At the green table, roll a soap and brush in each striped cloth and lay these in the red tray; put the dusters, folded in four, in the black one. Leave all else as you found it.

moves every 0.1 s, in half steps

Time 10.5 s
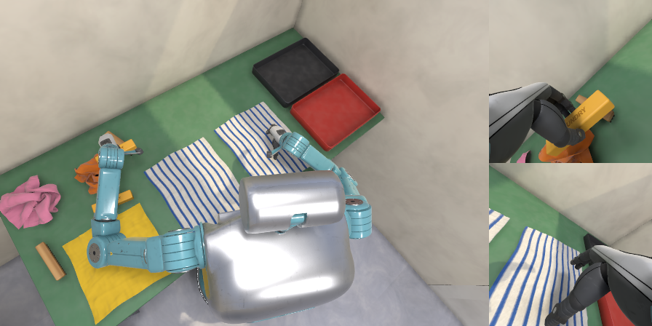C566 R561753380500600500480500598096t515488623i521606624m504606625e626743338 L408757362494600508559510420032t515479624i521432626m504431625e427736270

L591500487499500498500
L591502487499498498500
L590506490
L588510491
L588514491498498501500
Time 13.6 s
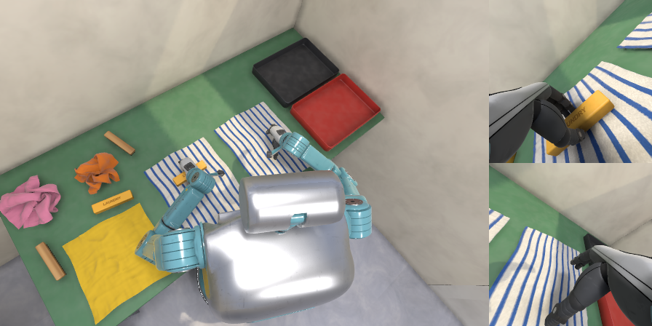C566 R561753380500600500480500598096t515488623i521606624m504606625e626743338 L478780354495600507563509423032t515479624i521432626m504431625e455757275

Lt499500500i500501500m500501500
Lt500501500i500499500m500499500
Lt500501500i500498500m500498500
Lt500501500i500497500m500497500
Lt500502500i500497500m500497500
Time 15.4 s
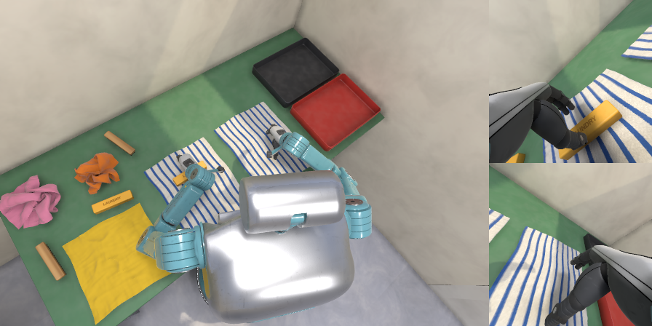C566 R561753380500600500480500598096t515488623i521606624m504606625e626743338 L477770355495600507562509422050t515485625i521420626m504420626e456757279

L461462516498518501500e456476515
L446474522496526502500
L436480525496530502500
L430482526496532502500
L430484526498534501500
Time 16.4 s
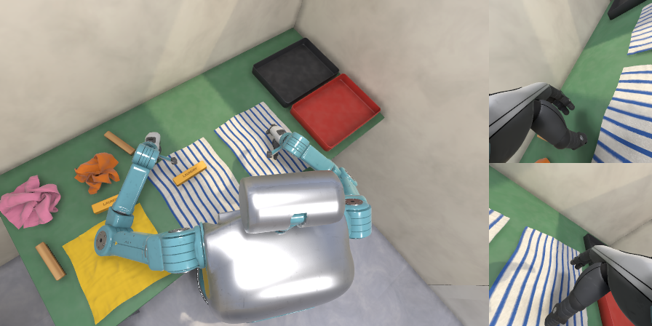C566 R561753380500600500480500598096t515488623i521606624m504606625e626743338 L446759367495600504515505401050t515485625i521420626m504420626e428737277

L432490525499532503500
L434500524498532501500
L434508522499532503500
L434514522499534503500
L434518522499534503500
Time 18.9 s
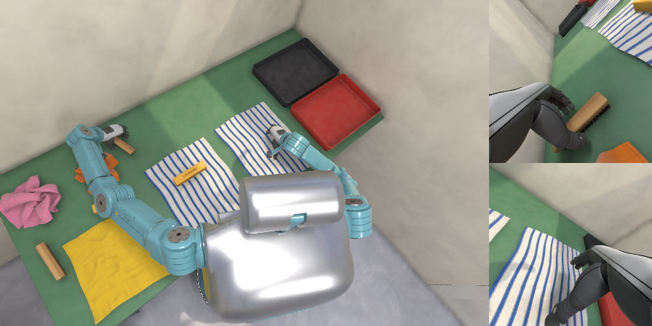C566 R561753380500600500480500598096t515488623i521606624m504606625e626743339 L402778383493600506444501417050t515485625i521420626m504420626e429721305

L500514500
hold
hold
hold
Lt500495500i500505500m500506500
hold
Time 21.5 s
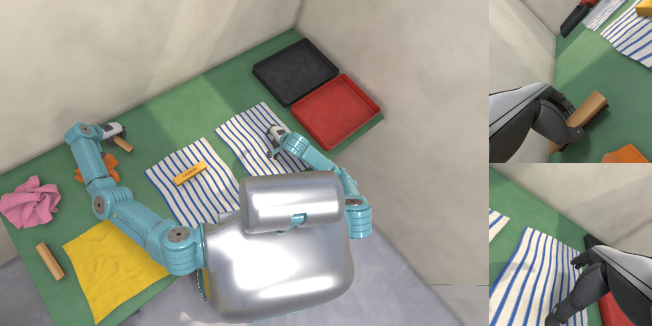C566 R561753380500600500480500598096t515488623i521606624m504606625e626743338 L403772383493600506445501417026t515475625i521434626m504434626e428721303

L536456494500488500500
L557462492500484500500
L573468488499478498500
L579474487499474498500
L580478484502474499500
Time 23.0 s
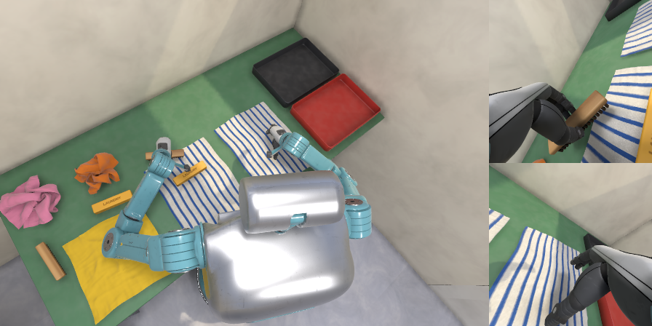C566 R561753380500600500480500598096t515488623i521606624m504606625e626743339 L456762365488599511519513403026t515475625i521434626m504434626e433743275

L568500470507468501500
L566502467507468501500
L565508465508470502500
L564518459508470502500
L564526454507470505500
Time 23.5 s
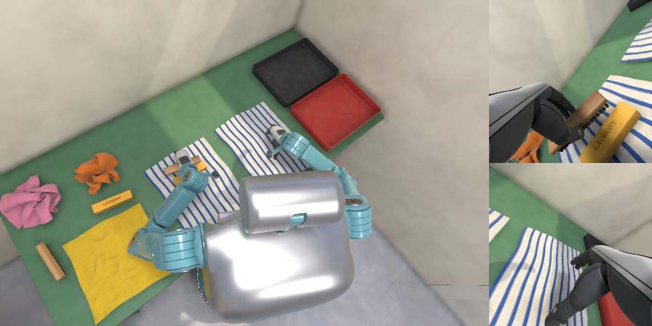C566 R561753380500600500480500598096t515488623i521606624m504606625e626743339 L474764355483598514546521414026t515475625i521434626m504434626e450754277

L563530452508470507500
L558528455508474507500e573532472
L547524461507478505500e573526463
L531516474504486503500e556518470
L512508489503494501500
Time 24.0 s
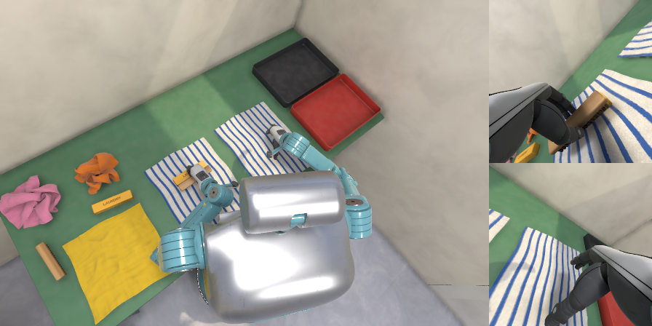C566 R561753380500600500480500598096t515488623i521606624m504606625e626743338 L486770345476596516561528425026t515475625i521434626m504434626e468762270

L502502499500498500500
L498500501
hold
L500504500
L498512501e507502487
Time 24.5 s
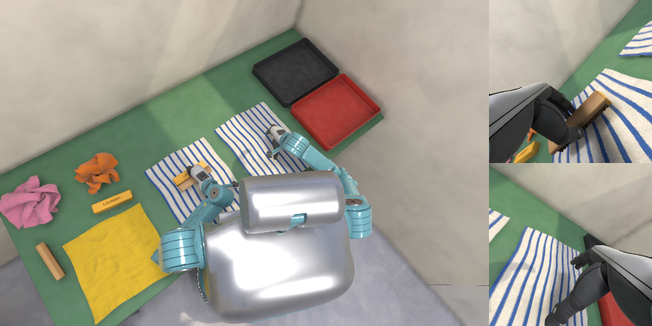C566 R561753380500600500480500598096t515488623i521606624m504606625e626743338 L486771345476596516561528426026t515475625i521434626m504434626e468762269

L498520501e514504476
L499528503e514502475
L497528504
L497524504
L496516502
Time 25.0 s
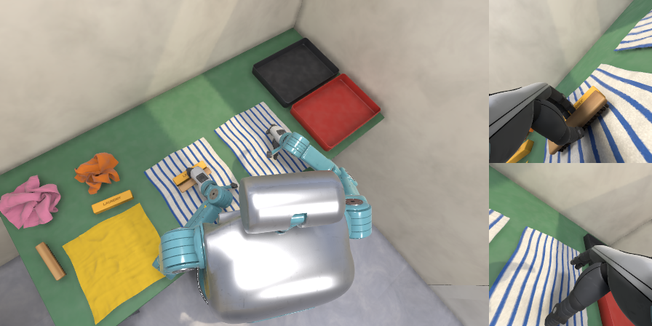C566 R561753380500600500480500598096t515488623i521606624m504606625e626743338 L485777346476596516561528426026t515475625i521434626m504434626e470762264

hold
hold
hold
Lt500493499i500505499m500503499
Lt500499500i500500501m500501500
Lt500501500i500499500m500499500
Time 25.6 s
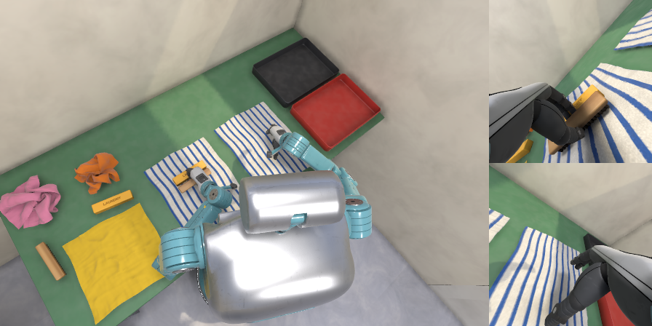C566 R561753380500600500480500598096t515488623i521606624m504606625e626743338 L485778346476596516561528426028t515477625i521434626m503434626e470762264

Lt500501500i500498500m500498500
Lt500501500i500497500m500497500
Lt500502500i500496500m500497500
Lt500506499i500490499m500493499
Lt500504500i500490499
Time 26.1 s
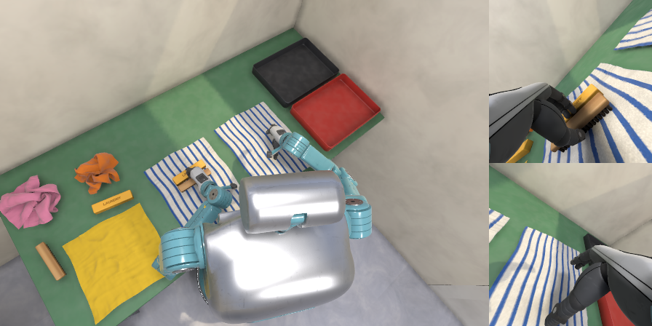C566 R561753380500600500480500598096t515488623i521606624m504606625e626743338 L485778346476596516561528426037t515481625i521428625m503428625e470762264

Lt500502500i500491499
Lm501499500
Li500501500
Li500503500
Li500504500
hold
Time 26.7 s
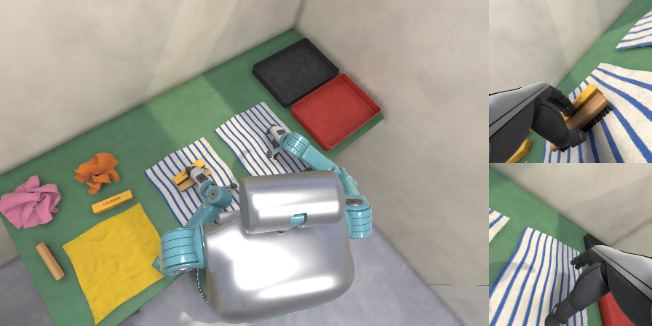C566 R561753380500600500480500598096t515488623i521606624m504606625e626743338 L485778346476596516561528426041t515482625i521425625m504426625e470762264

hold
Rt500505501i500495501m500494500 L502486499t501504499i500496500m500495500
Rt500511501i500489501m500489500 L502472499e517504502
R492500502i500488501m500488500 L497464499500506500500e521504498
R483502502t500512500i500488500m500488500 L489464501497512499500t500502500e504502500
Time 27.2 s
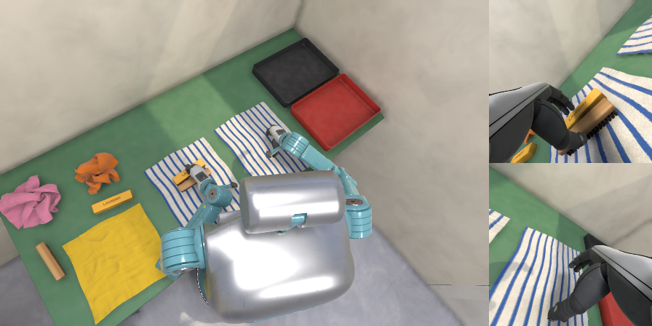C566 R560753380500600500480500598081t515498624i521594626m504595625e625743339 L485772346477596516559527424049t515485624i521422625m504421625e473763264

R471504504t500512500i500489500m500488500 L476470506495520496500
R460504510t500509500i500495500m500493500 L468478513494526494500
R454504511t500512500i500493500m500496500 L465484515492532493500
R451504510t500502500i500499500m500498500 L462486514492534493500
R451506510t500506500i500496500m500497500 L460486515494532494500
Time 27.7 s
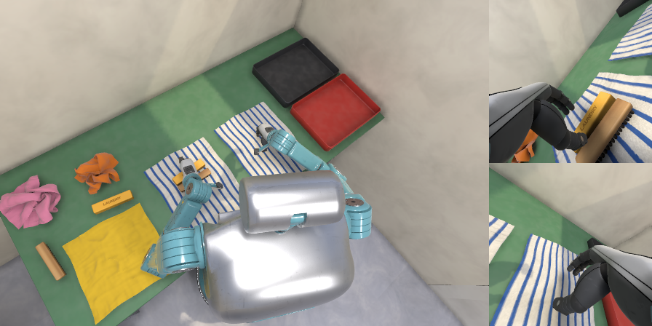C566 R550754382500600500480501598058t515512624i521584626m504586625e616743342 L477767349485598515540520411050t515486624i521421625m504421625e461760264

R454506511t501520498i500487499m500491499 L463484515494532494500
R454504511t500501500i500499500m500499500 L463486515493534492500
R454504511t500496500i500501500m500499500 L462486514492534493500
R451504510 L462486514492532493500
R453506510e469486514 L465486515493532492500
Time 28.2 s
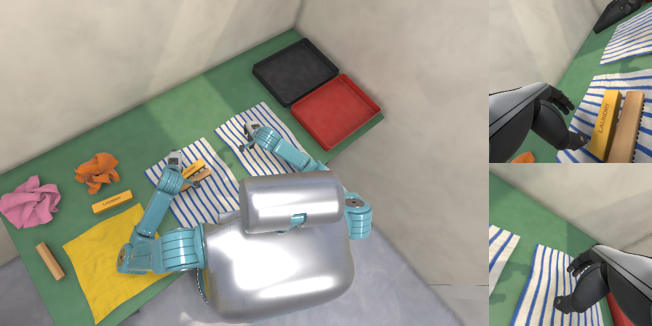C566 R536756385500600499480501598054t515513624i521582626m504582625e604742344 L466763353496599511509511401050t515486624i521421625m504421625e443751265

R457506509e480476522 L469490514494534494500
R464504508503502501500e483474523 L473492512495534496500
R468504508503504501500e482480517 L474494512496532497500
R472502506503506501500e481486510 L478496510497534499500
R473502505503506501500e478490505 L480498509498534501500
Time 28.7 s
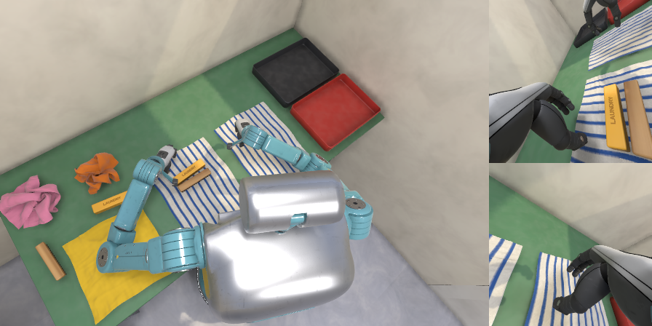C566 R528757387500600501482499598055t515512624i521582626m504582625e599737349 L460761356501600508481508402050t515486624i521421625m504421625e432742265

R473504505503504501500e476494502 L480498509498534501500
R473502505503504501500 L480498509498534501500
R473502505503506501500 L480498509498534501500
R473504505503506501500 L480498509499534503500
R473504505503506501500 L480498509499534503500
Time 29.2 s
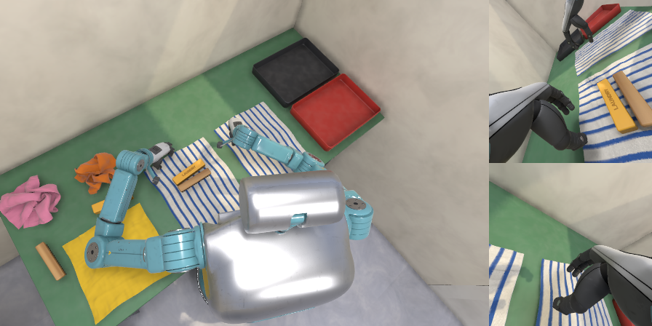C566 R520758389500600504488496599055t515512624i521582626m504582625e591735349 L454761358501600506449506414050t515486624i521421625m504421625e426735268

R473502505 L481498510496534502500
R472502506503504501500 L478498510496534502500
R473502508503506501500 L480498509498534501500
R473502505503506501500 L480498509498534501500
R473504505502506499500e474488503 L481498510499534503500
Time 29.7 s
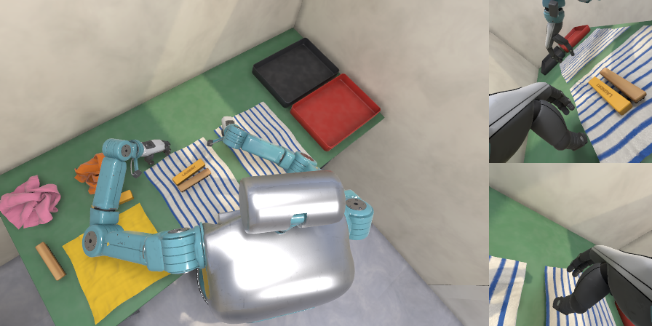C566 R512758391500600506493494600055t515512624i521582625m504582625e584734348 L448760361502600503424503435050t515486624i521421625m504421625e424731276

R473504505503506501500e476482506 L481498510499534503500
R473502505503504501500e478482505 L481498510498534501500
R473502505503504501500e477482503 L480498509496534502500
R473504505503506501500e474482503 L480498509497534504500e499480541
R474504507503506501500e476480502 L481498510499532503500e499478539
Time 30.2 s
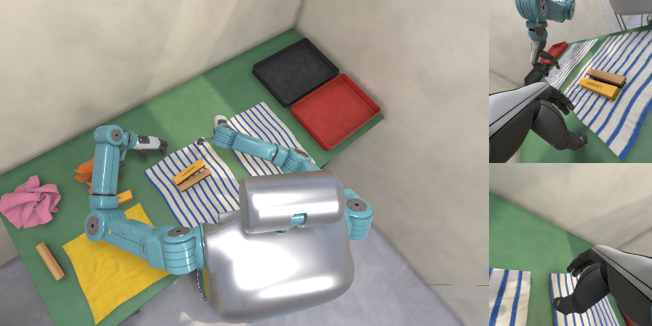C566 R505759392500600508498492600055t515512624i521582626m504582625e577729350 L443759363501600501408501462050t515486624i521421625m504421625e424727287

R478502505e479482502 L481498508498528501500
R483502502500502500500e483484502 L487498505498522501500
R492500502500502500500 L495498503498512501500
R496500502
R500500500
hold
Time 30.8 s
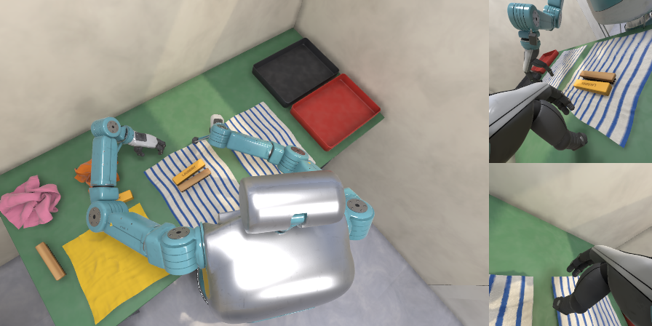C566 R502759393500600508500492600055t515512624i521582625m504582625e573726350 L441759364500600500403500474050t515486624i521421625m504421625e425725293

B500501501
B498506508
B494516521
B489527537
L494502497502500499500 B485538550
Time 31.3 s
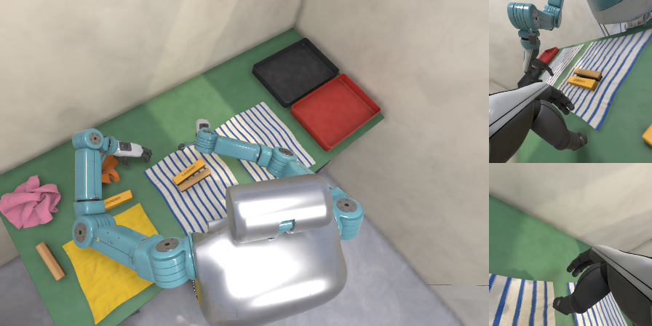C566 R484760384499600508491492599055t515512624i521582625m504582625e562726348 L425759350500600500406500466050t515486624i521421625m504421625e417725282

B482545560
B479550566
B478552569
B478552569
B479549566
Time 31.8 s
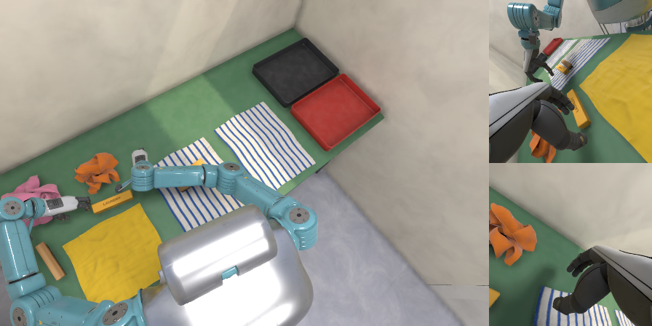C566 R431760345498600508466492594055t515512624i521582625m504582625e517726330 L383759297500600501417501444050t515486624i521421625m504421625e393725230

B482543559
L503498501 B486535549
B490526536
B494516521
hold
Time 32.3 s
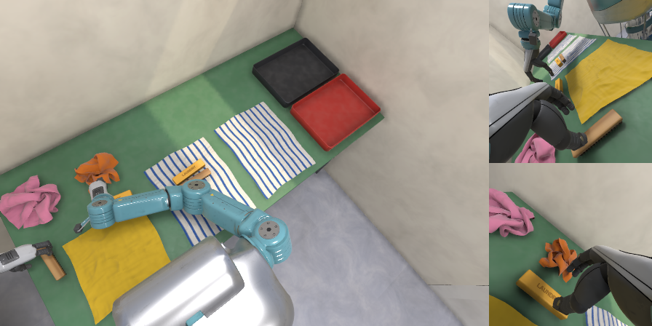C566 R407759318497600508453491588055t515512624i521582625m504582625e491726313 L366759263500600501426501432050t515486624i521421625m504421625e385725194

hold
hold
hold
hold
hold
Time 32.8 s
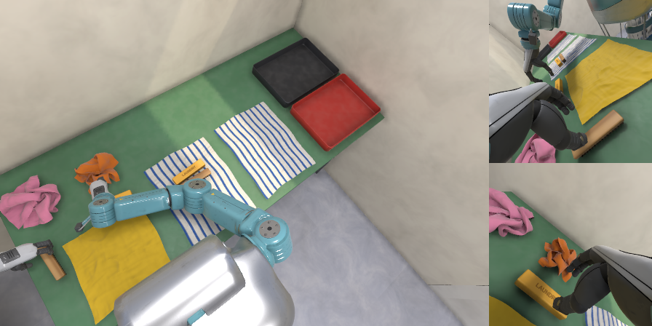C566 R408759318496600508454492588055t515512624i521582626m504582625e491726313 L367759264500600501426500433050t515486624i521421625m504421625e385725194

hold
R498512501 L499512498
R497524504497500499500e502498504 L496526497
R494536506497498499500e502494508 L496538497
R493544508497498499500e500492509 L494546497498502501500
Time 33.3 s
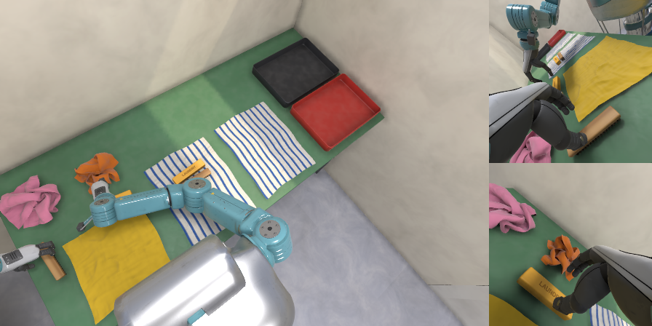C566 R407764319497600506453493588055t515512624i521582625m504582625e491725314 L366764264500600501426500432050t515486624i521421625m504421625e386726194

R497550506497498499500e498496505 L495550496
R497548504497500499500e499496503 L496548497
R498550501e497496499 L499544498
R498548501e497496499 L500542500
R500540500e497496499 L500536500
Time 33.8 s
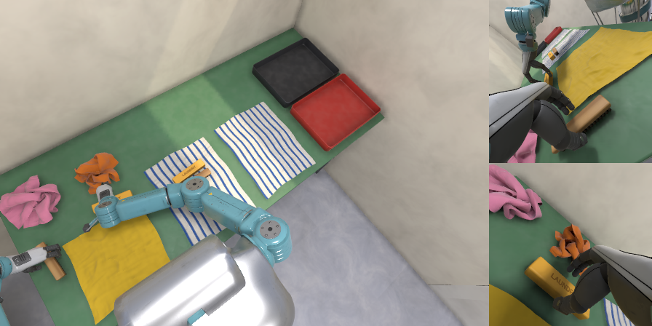C566 R406779320497600505453495588055t515512624i521582625m504582625e491724314 L365777263500600500426500433050t515486624i521421625m504421625e388730195

R500530500e498500496 L500526500
R500516500 L500514500
R500506500 L500504500
hold
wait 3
Rt500505500i500495500m500495500 Lt500494500i500505500m500505500
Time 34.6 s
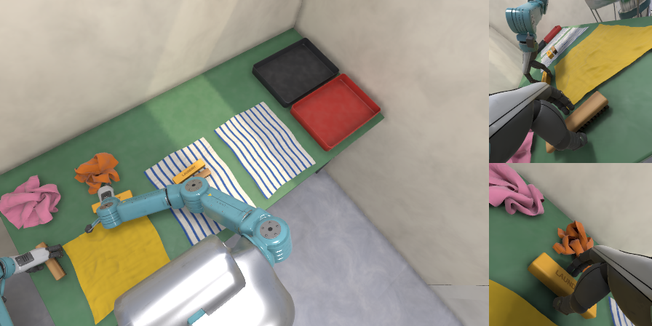C566 R406782320497600505453495588055t515512624i521582625m504582625e490724313 L365780263500600500426500433050t515486624i521421625m504421625e389731195

hold
Rt500505500i500495500m500495500 Lm500505500
Rt500504500i500495500m500495500 Lt500496500i500504500m500505500
Rt500504500i500495500m500495500 Lt500496500i500504500m500505500
Rt500504500i500494500m500495500 Lm500505500
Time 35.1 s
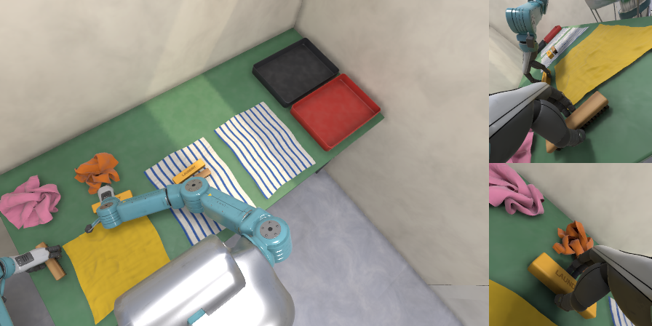C566 R406782320497600505453495588043t515517624i521575626m504576625e490724313 L365780263500600500426500433037t515480624i521427625m504427625e389731195

Rt500504500i500494500m500495500 Lt500496500i500504500m500505500
Rt499500500i500494500m500495500 Lt500496500i500504500m500505500
Rt500499500i500494500m500495500 Lt500496500m500505500
Ri500499500m500495500 Lt500501500i500504500m499500500
Rm500495500 Lt500499500i500499500m500501500
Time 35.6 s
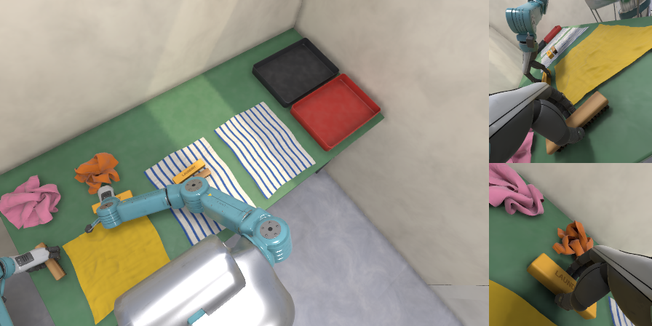C566 R406782320497600505453495588035t515518625i521568626m504568625e490724313 L365780263500600500426500433028t516476625i521432625m504433626e389731195

Rt500505499i500496499m500500499 Lt500493498i500503499m500502499
Rt501512498i500492498m500499499 Lt501485497i500506499m500505499
Rt501518497i500489497m500497498 Lt501483496i500509498m500506498
Ri499489497m500495499
Rt501517497 Li499510497m500507497
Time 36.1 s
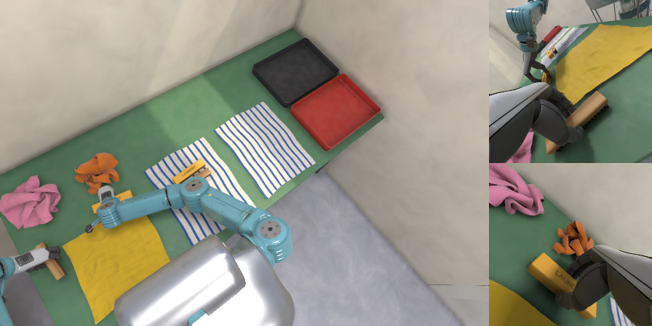C566 R406782320497600505453495588032t515520624i521567625m504568625e490724313 L365780263500600500426500433026t516474624i521433625m504433626e389731195

Ri499488497m500494498
Lm500507498
hold
hold
R500486500e498488508 L500488500
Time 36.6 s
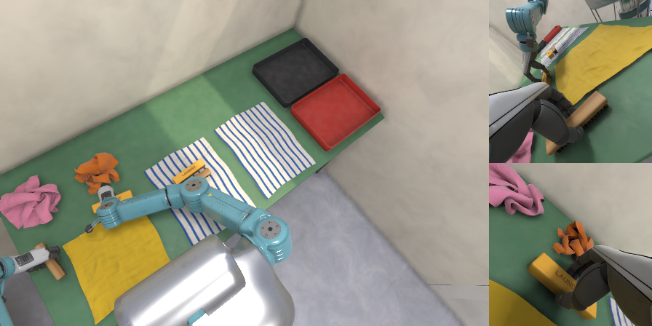C566 R406782320497600505453495588032t515520624i521567626m504567625e490724313 L365780263500600500426500433026t516475624i520433625m504434625e389731195

R500472500e496474518 L500474500
R500460500e497472520 L500462500
R502456499500498500500 L501458502502496499500
R505464502 L506466506502488499500
R507478505499498498500 L507480508502478499500
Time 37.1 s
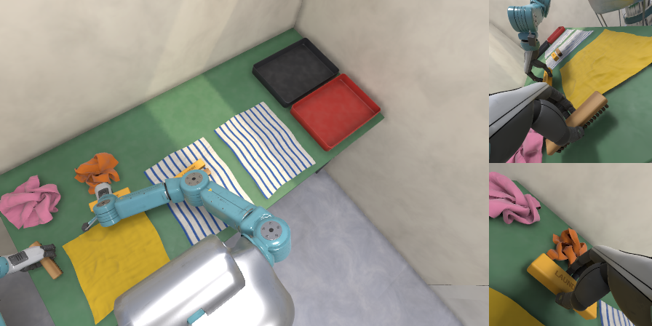C566 R407773320497600505452494587032t515520624i521567626m504567625e490719318 L366771264500600500428500430026t516475624i520433625m504434625e388729193

R508490507500496500500 L508490511502472499500
R511496508500496500500 L511496512504468500500
R514498509500496500500 L512498514504468500500
R513498507500496500500 L511498512504468500500
R511498508500496500500 L511498512504468500500
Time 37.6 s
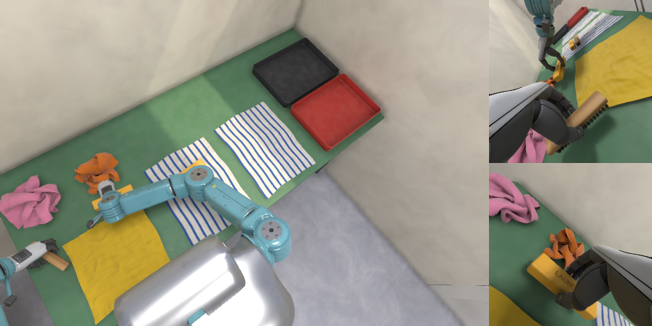C566 R410771322497600505449495586032t515520624i521567626m504567625e494719322 L368770267500600503451503413026t516475624i520433625m504434626e390731186

R510498506500496500500 L512498514504468500500
R513498507500496500500 L512498514504468498500
R513498507500496500500 L511498512502468499500
R511498508499496498500 L511498512503466501500
R511498508499496498500 L511498512504466500500
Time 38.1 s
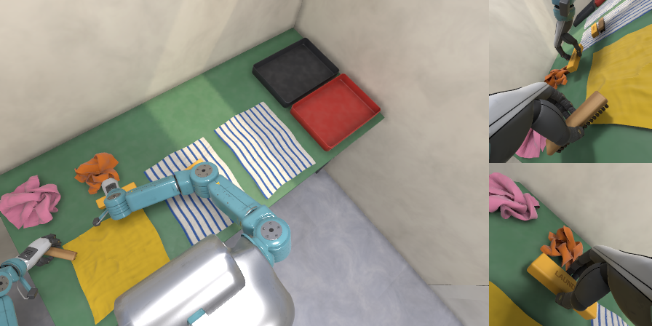C566 R413771324497600504445495584032t515520624i521567626m504567625e497719325 L371769271498600506480505402026t516475624i520433625m504434626e393733181

R513498507500496500500 L511498512504468500500
R513498507500496500500 L512498514504468500500
R511498508500496500500 L512498514503468501500t500484496i500509498
R511498508500496500500 L512498514502468499500
R513498507500496500500 L512498514504468498500
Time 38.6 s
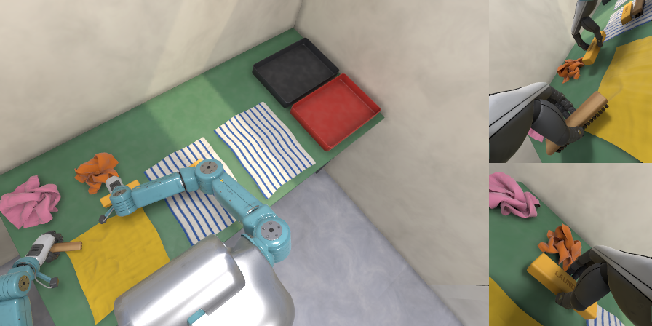C566 R416771326497600504442495582032t515520624i521567626m504567625e501720328 L374769274496600508510508401026t515474624i520433625m504434626e397737179

R513500507500496500500 L512498514504466500500
R511498508500496500500 L511498512503466501500
R511498508500496500500e514492513 L512496514503468501500
R511498508500496500500 L512498514504468500500
R513498507500496500500 L512498514504468500500
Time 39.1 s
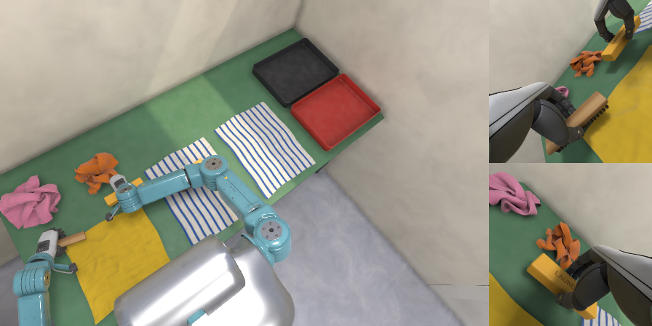C566 R419771328497600504439495579032t515520624i521567626m504567625e505719332 L377768278494599510539512409026t515474624i521433625m504434626e403744183

R513498507500496500500 L511498512502468499500
R511498508500496500500 L511498512502468499500
R508498507500496500500 L511498512503472501500
R507498505e511508503 L507498510503480501500
hold
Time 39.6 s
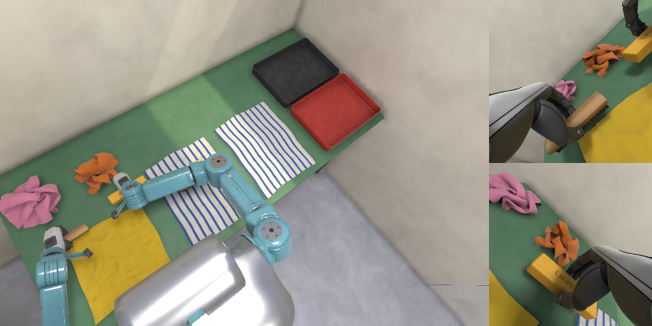C566 R422770330497600504437495577032t515520624i521567626m504567625e509719334 L380768281491599511562514423026t515474624i521433625m504434626e409750190

L501500502500496500500
hold
hold
R500498500
R499486498500498500500e508524482 L499488498e505492502
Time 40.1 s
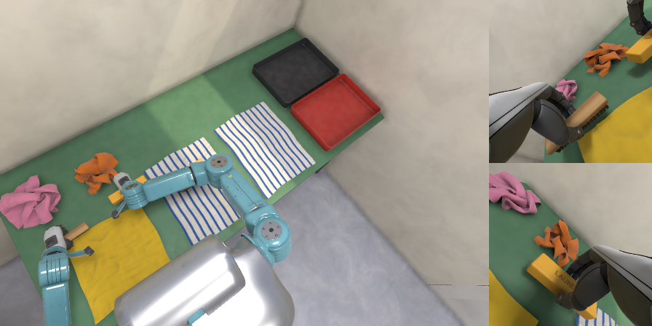C566 R422770330497600504437495577032t515520624i521567626m504567625e509720334 L380768282491599511563514424026t515474624i521433625m504434626e409750190

R499468498e515536460 L499470498e514478504
R502456499e513528448 L502456499e516466505
R503452501e508516443 L502452499e514462506
R502458499e503510442 L500456500e514464506
R500470500t500517497m500496499e503506442 L500468500e516466505
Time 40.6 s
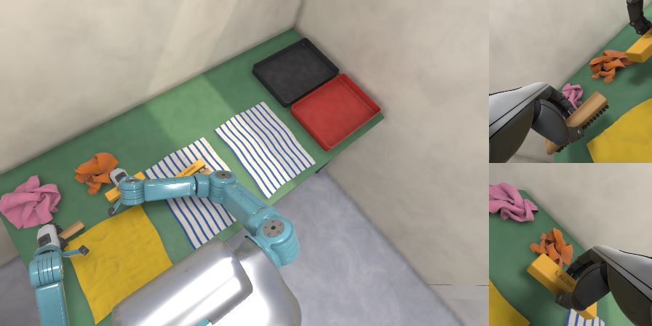C566 R422759330497600504436495577032t515520624i521567626m504567625e511726320 L380757281491599511563514424026t515474624i521433625m504434626e412742192

R500486500e498516446 L500486500e515482503
R500498500e497520465 Le508498502
hold
hold
hold
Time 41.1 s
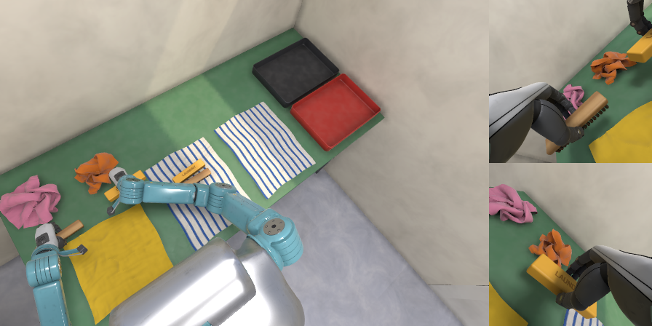C566 R422758330497600504436495577032t514520625i521567626m504568625e511729313 L380755281491599511563514424026t515474624i521433625m504434626e414740193

hold
B500497500
B499491500
B498483500
B497476499
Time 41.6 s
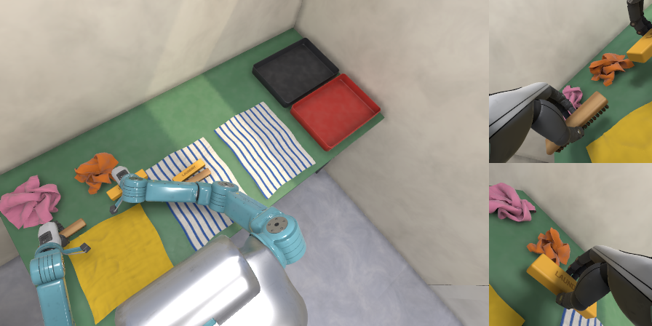C566 R425758332497600504436495577032t514520625i521567626m504568625e514728315 L383755283491599511563514424026t515474624i521433625m504434626e417740195

Rt502517496 B496470499
B496463499
B495457500
B494451499
B494446499
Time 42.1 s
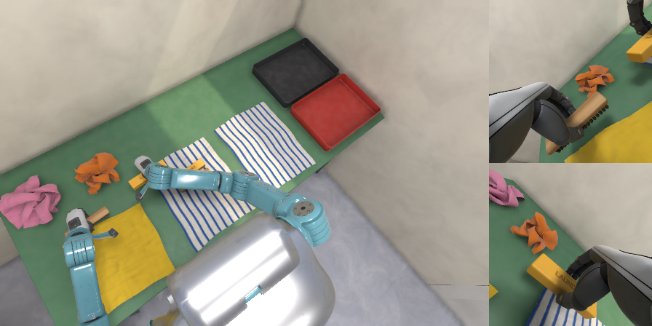C566 R444758344497600504436495577032t514520624i521567626m504568625e533728327 L401755295491599511563514424026t515474624i521433625m504434626e436740207

B493442499
L501500502 B493439499
B492436499
B492433499
B492431499
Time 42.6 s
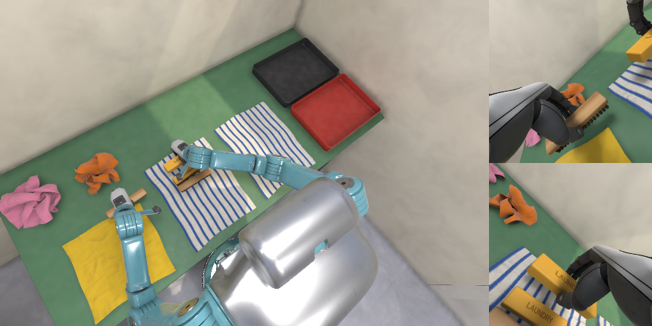C566 R474758363497600504437495577032t514520624i521567626m504568625e562728345 L431755315491599511563514423026t515474624i521433625m504434626e465740226

B492430499
B492430499
B492431498
B492433498
Rt503516497 B492435499
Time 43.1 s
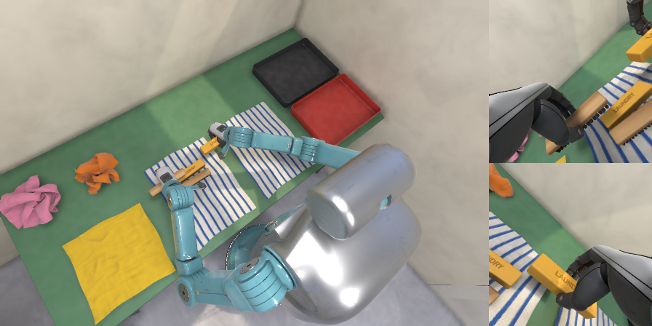C566 R507758384497600504437495578032t514520624i521567626m504568625e596728366 L464755336491599511562514423026t515474624i521433625m504434626e498740247

B492438499
B493442499
B494446499
B494450499
B495456499
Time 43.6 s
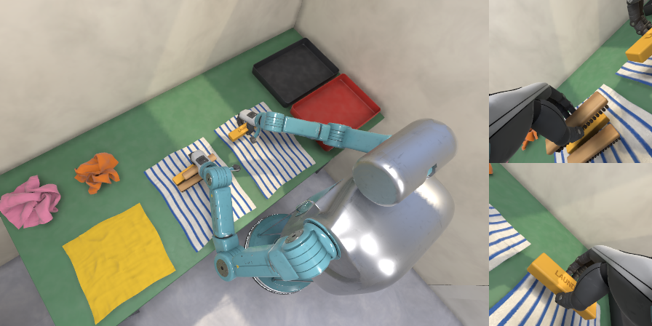C566 R535758401497600504437495578032t515520624i521567626m504568625e623728383 L492755354491599511562514423026t515474624i521433625m504434626e525740264

B496462500
B496468500
B497475500
B498482499
B499489500
